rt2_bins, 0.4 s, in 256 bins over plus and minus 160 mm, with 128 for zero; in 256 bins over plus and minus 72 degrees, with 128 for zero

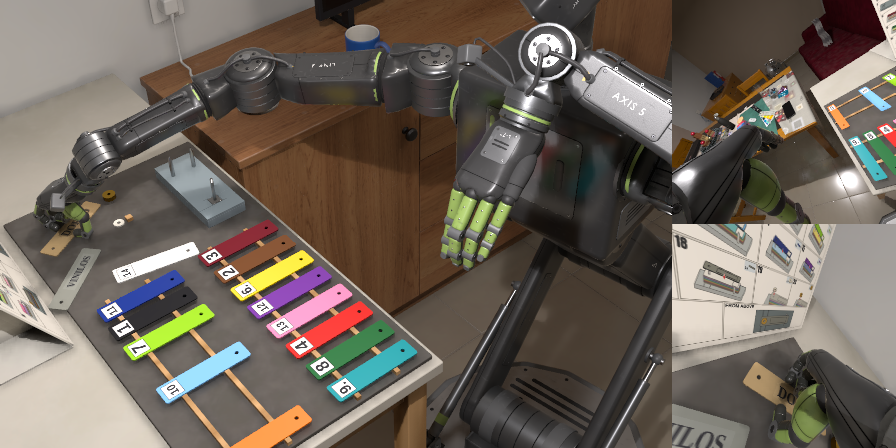R 518 -699 846, -1 -1 -100, 36 -93 1, 18, tips 17 23 107, 17 69 108, 6 43 70, -10 40 62, -21 39 57. L 366 92 1191, 0 0 -100, -100 0 0, 96, tips 15 12 123, 21 -106 124, 4 -106 125, -13 -107 122, -28 -104 102. Base. Camera 1088 570 1945, -53 -54 -65, -67 74 -6

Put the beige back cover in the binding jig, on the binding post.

0 108 139 161 129 129 140 245 128 128 128 128 128 128 128 128 126 128 128 126 127 128 127 128 128 128 128 128 128 0 128 128 128 128 128 128 128 128 128 128 128 128 128 128 128 128 128 128
